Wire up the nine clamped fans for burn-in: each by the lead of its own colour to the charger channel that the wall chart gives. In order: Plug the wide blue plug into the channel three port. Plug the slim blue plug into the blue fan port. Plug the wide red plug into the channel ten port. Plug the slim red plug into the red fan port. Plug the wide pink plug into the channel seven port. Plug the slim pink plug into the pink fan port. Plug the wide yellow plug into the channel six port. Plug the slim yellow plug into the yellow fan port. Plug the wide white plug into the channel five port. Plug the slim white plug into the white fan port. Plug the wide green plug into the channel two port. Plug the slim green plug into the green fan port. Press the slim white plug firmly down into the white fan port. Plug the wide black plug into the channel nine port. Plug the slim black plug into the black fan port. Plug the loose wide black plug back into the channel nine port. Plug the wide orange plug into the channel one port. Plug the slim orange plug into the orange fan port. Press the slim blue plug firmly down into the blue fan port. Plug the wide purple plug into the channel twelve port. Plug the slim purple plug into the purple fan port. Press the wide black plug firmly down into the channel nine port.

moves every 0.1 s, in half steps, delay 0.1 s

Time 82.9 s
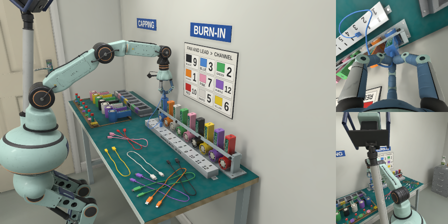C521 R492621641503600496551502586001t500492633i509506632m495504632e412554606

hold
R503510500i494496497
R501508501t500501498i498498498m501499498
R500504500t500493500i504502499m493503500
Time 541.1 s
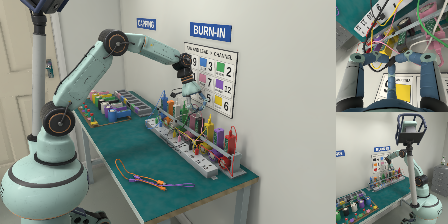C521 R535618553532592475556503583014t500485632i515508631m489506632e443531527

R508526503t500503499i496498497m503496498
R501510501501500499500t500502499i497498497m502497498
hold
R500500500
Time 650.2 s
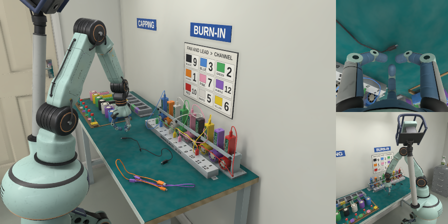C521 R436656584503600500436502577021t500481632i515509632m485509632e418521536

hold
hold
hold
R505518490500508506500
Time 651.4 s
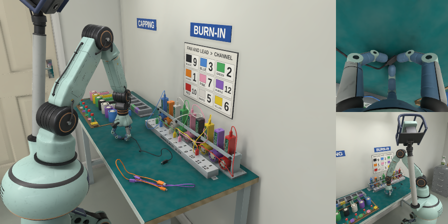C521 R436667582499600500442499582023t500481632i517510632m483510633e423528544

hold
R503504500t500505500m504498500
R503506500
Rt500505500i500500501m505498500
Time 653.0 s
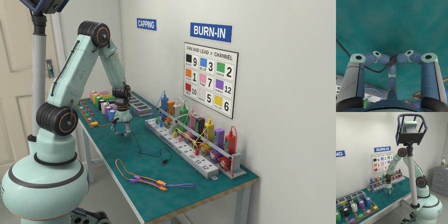C521 R437660582499600501442499582016t500485632i517509632m489507632e421524539

hold
hold
hold
hold
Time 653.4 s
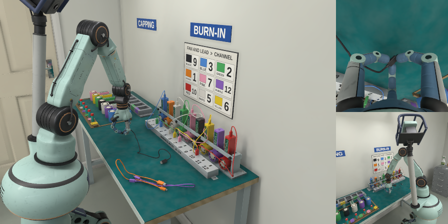C521 R437659582499600500442499582016t500485632i517509632m489507632e420523538

hold
hold
Ri497498498m502497498
R500496500
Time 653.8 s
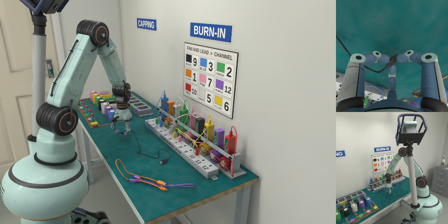C521 R437659582499600500442499582016t500485632i517509632m489507632e420523538

R500478500499504499500
R500454500497508497500
R501428499497512497500
R506406495496516496500
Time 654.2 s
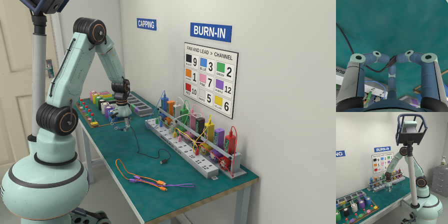C521 R437652582500600499446501584016t500485632i516509632m488507632e418521535

R521396481493524493500t500503498i496498497m503496497
R538396462493530490500t500504498i495497497m504496497
R559412440495534488500i495497496
R573436425493536487500
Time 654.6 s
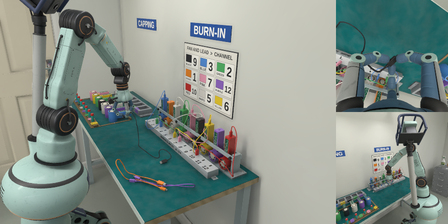C521 R441632577505600496460506591015t500485632i516509631m488506632e411513520

R583450416493538487500
R587458412494540484500
R590462412495542483500
R593466418495542483500
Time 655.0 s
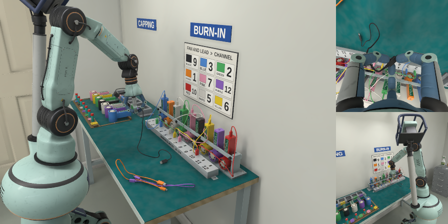C521 R461619557513599490492511599015t500485632i516509631m488506632e406509509

R605470436494540481500
R619476458495540480500
R625488485498538480500
R628496510498536480500
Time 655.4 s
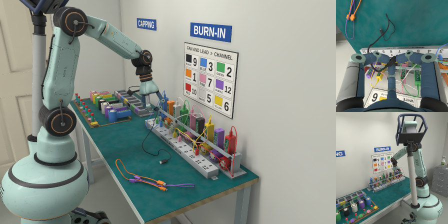C521 R480613546520597483519513597015t500485632i516509631m488506632e409510509

R629500522499534479500
R629504528501532480500
R629506531502528482500
R625508529502522485500t500505497i496496497
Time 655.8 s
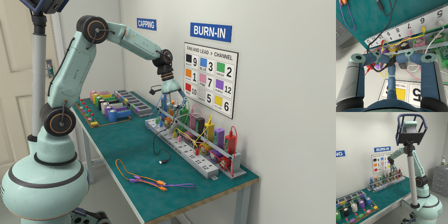C521 R511612550528593476548508588015t500485632i516509631m488506632e425518519

R612516527502516487500
R588524522500510492500
R562530517
R539532513
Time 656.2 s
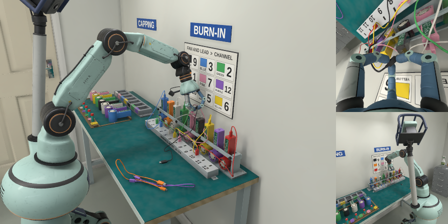C521 R533615555531591474558504582015t500486632i516509631m488506632e441530528

R518522508
Rt500504498i497497497m503497498
Rt500503498i498497498m502497499
R500500500500500497500
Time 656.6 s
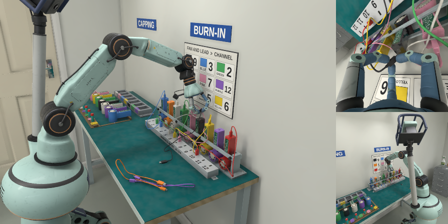C521 R537619556532591474557504582015t500486632i516509631m488506632e446535530

hold
hold
R501518499499496501500
R503532497
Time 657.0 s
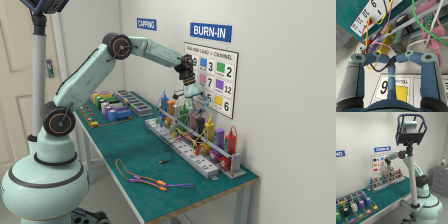C521 R537619556533591474557503582016t500485632i516509631m488506632e445535530

R503526500
R500508500500498500500
hold
hold
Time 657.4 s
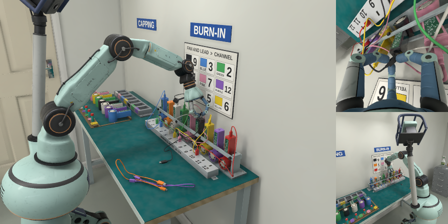C521 R537623556533591474555504583016t500485632i516509631m488506632e447536531

R507504499
R513510499
R511510498
R507508499
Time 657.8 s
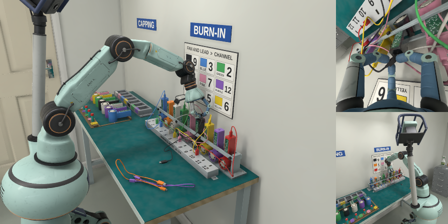C521 R538624556533591474555504583016t500485632i516509631m488506632e448537531

R501504499498500504500
R499504499495500510500t500503499i498500500
R499502501496500517500
R500500506498500521500m504498497
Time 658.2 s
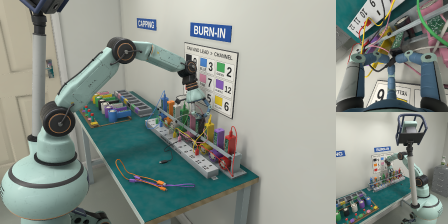C521 R539625555530591473555507583015t500485632i516508630m487506633e449539531

R498498510502498523500t500503498i498499499m505498497
R497498511505498523500t500504498i497498498m506497496
R497498511508500520500i497499498
R497498511511500515500t500505498i497499499m506495497
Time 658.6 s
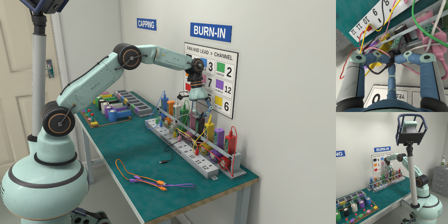C521 R538625557513596474552515584013t500486632i513507630m488507632e455546533

R495498510512500510500
R497498508512500508500
R497500506508500506500t500504498
Rm506495496
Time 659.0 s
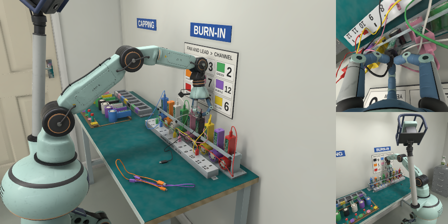C521 R537624559506598483551512585011t500486633i511507629m488507633e457548532

Rt500505497m506495495
hold
hold
hold
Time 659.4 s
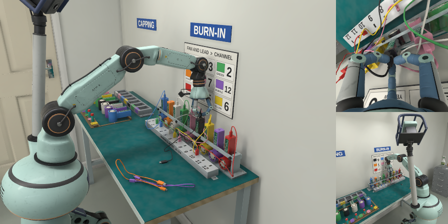C521 R537624559505598483551512585011t500486632i511507629m488507633e457548531

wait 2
R500502500
R500504500t500506496i498498498m508493494
R501504499500494500500t500507496i497498498m509493493
R501504499500488500500
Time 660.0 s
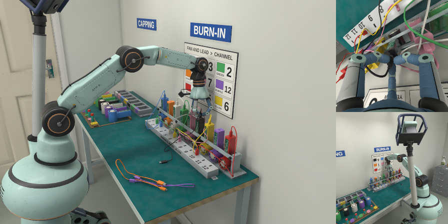C521 R537624559505598483551512585011t500486632i510506628m488507633e457548531

R500504500500486500500
R497504500500488500500
R499506501500500500500
R500506503500512500500m508491494
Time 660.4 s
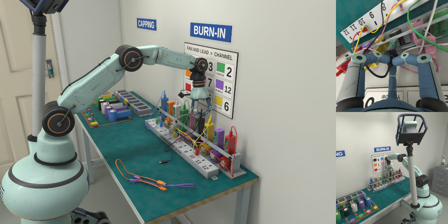C521 R537624559507598484543512589009t500487632i508505627m489508632e456547531

hold
hold
hold
R500504500
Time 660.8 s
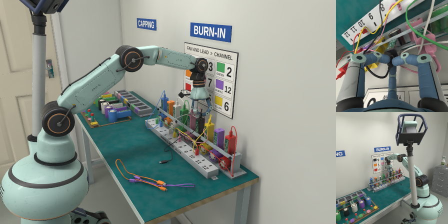C521 R537625559506598483548512587008t500487632i508505627m489508632e457548531

hold
R501504499
hold
hold
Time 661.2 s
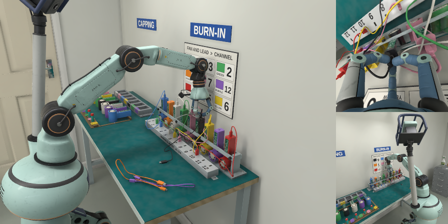C521 R537625559506598483548512587008t500487632i508505627m489508632e457548531

R500504500m507490494
hold
hold
Rt500508495i498499499m509489492
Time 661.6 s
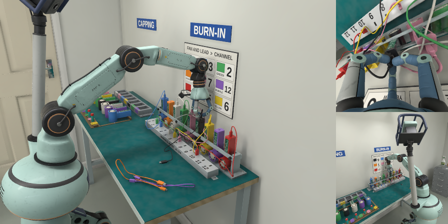C521 R537625559506598483548512587008t500487632i508505627m489508632e457548531

R500506503
R500506503501496501500
R500508503501492501500
R498508504500502500500
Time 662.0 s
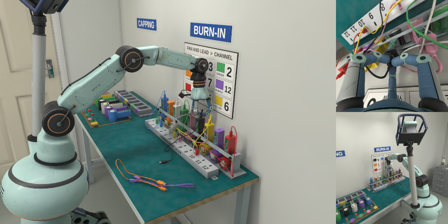C521 R538625559506598484547512588007t500487632i507504626m489508632e457548531

R497508503500512500500
R497510503500506500500
R498510504499496501500
R498510504499494501500
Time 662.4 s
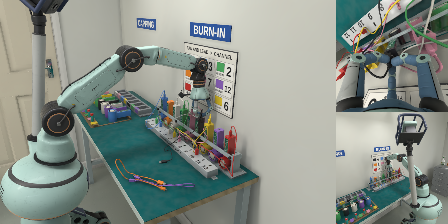C521 R537625559506598484549511586007t500487632i507504626m489507632e457548531

hold
hold
R500506503
R500504503501500501500t500508496m508490493
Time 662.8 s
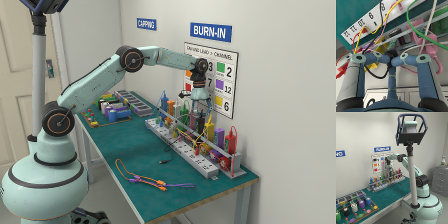C521 R538625559506598483547512588007t500486632i506504626m489507632e457548531

Rt500507496i501500500
R503504503
Ri501501501m507490494
hold
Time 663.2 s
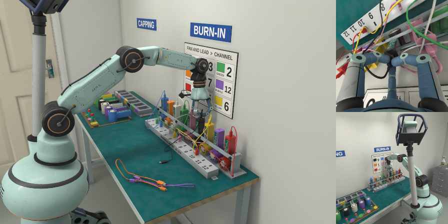C521 R538625559506598484547512588007t500486632i507504626m489507632e457549531

R503504503
hold
hold
Rm505491494
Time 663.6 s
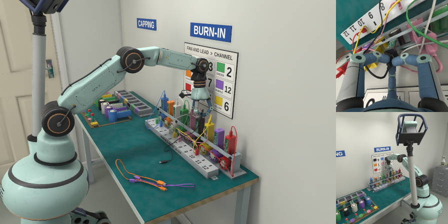C521 R538625559506598483547512588008t500486632i507505627m489507632e458549531

Ri501500500
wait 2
R500504503500506497500
R500504503502514496500
R499504501502516496500
R499506501499516496500
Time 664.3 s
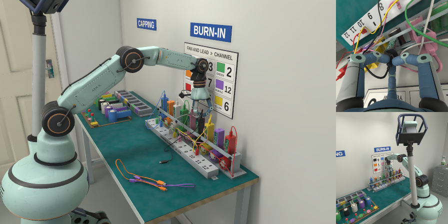C521 R538625559506598483549511586008t500486632i508505627m489507632e457548531

R500506503499516496500
R500506503500516497500
hold
hold
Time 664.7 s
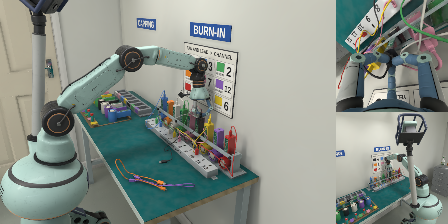C521 R538625559507598482561510579009t500486632i508505627m489506632e457548531

R499506501501506499500t500509495i498499499m507490494
R497506503501508499500t500510494i497499498m508489492
R497508503500500500500
R498508504500492500500m509489492
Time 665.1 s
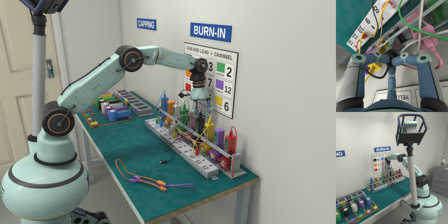C521 R538625559507598482564509576008t500486632i507504626m488506632e457548531

R500508503500500500500t500509495
R501508504500508500500
R501510504500504500500
R498510504501494501500
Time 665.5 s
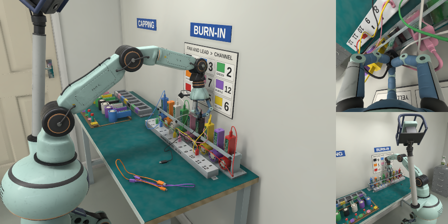C521 R538625559508598482564509576007t500486632i506504625m488506632e457548531

hold
hold
R498510504499498501500t500511494i499499500m510489492
Rt500511493i498498499m511489491
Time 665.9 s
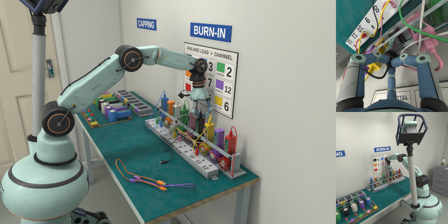C521 R538625559508598483562509578007t500486632i506504625m488506632e457547531

R500510506500502500500
R500512506501504501500
hold
hold
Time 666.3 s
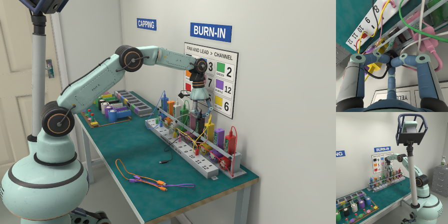C521 R537625559508598482563509577007t500486632i505503625m488506632e457548531

R500512506500498500500
hold
hold
R500512506497500503500
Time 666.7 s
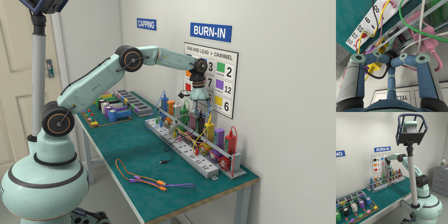C521 R538625559508598482562509578007t500486632i505503625m488506632e457548531

R500512506493500504500
R500512506493500504500
R500512506493500504500
R500512506493500504500
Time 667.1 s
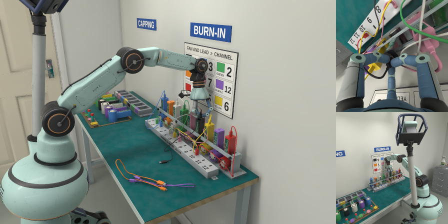C521 R538626559506597478562513577007t500486632i505503625m488506632e458550533

R501512504496500504500t500513492i497498498m517492488
R501512504497500503500
hold
R498512504
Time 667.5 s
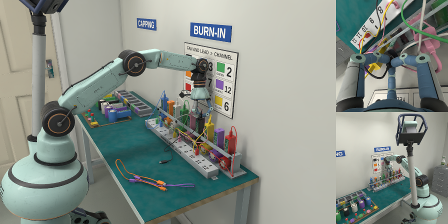C521 R538626559505597475562517577007t500486632i506503625m488506632e459553534

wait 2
Rt500514492i495497498m517490487
R500514506499498501500t500515491i494496497m518489486
R500514506497500500500i494496496m519489485
R500516506499506499500t500515490
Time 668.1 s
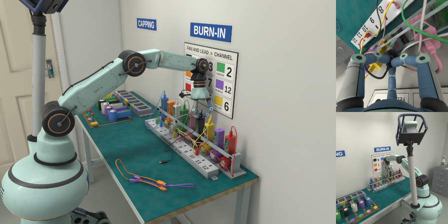C521 R538626559505596474561518577007t500486632i506504625m489507632e459553535

R500516506499504499500
R500516506499498501500
hold
R500516506
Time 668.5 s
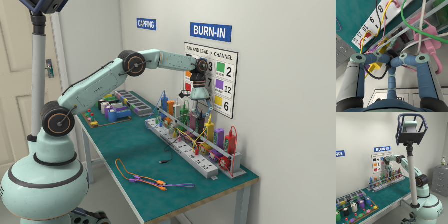C521 R538626559506596473562518576006t500486632i505503624m489507632e459554535

hold
hold
hold
R497512506
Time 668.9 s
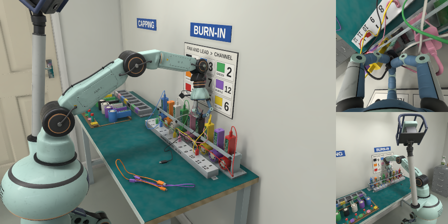C521 R538626559506596472562518576006t500486632i505503624m489507632e459554535

R498510504i495497498
Rt500511493i498499501m514492490
Rt500503497i505503505m504497496
Rt500497500i510505508m497502500
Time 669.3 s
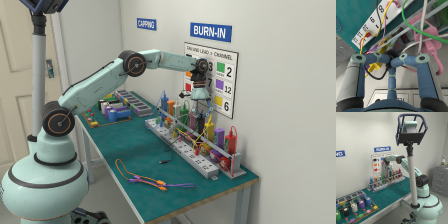C521 R538626559506596473562518576006t500486632i505503624m489507632e459554535

Rt500496501i510506508m495502501
Rt500496501m494502502
R499500499i506503503
R500494497t500499500i506503503m499500500
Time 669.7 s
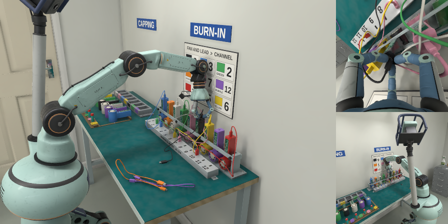C521 R538627559505596473562518576017t500482633i512507631m485509632e459554535

R502486496500500500500
R503478494513494502500t500501500i504502503
R502474493524486505500i501501501
R502474490531482507500i499500500
